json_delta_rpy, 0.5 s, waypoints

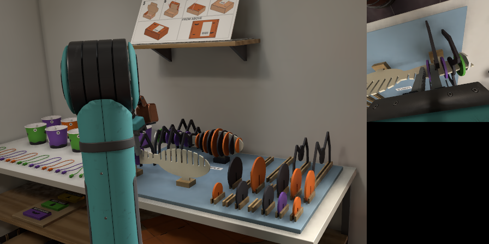R 564 402 107, 26 1 -96, -3 100 0, 13. Camera -346 -433 475, 80 56 -22, 56 -83 -6

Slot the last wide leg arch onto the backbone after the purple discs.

{"arm": {"position": {"x": -0.3, "y": -0.1, "z": 25.5}, "rotation": {"roll": -0.2, "pitch": 0.1, "yaw": -0.1}}}
